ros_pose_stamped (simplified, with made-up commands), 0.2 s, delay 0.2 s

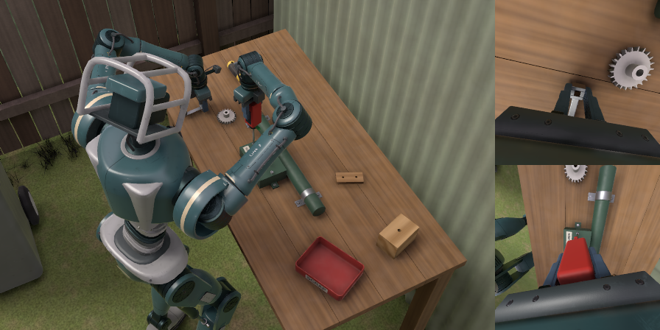R 466 20 214, 0 0 -100, 100 -8 0, 42. L 495 296 18, 7 -2 -100, -37 -93 0, 24. Base. Camera -491 -907 1678, 43 43 -80, 68 -73 -3
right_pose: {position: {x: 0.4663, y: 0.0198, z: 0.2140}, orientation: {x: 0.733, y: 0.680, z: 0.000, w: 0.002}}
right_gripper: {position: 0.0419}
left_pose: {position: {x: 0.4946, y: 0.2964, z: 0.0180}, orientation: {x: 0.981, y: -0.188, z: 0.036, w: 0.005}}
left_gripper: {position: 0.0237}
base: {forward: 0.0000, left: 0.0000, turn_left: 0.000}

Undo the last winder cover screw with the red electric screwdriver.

right_pose: {position: {x: 0.4663, y: 0.0196, z: 0.2053}, orientation: {x: 0.732, y: 0.681, z: -0.002, w: 0.001}}
right_gripper: {position: 0.0318}
left_pose: {position: {x: 0.4954, y: 0.2965, z: 0.0179}, orientation: {x: 0.981, y: -0.188, z: 0.035, w: 0.005}}
left_gripper: {position: 0.0000}
base: {forward: -0.0002, left: 0.0001, turn_left: 0.000}
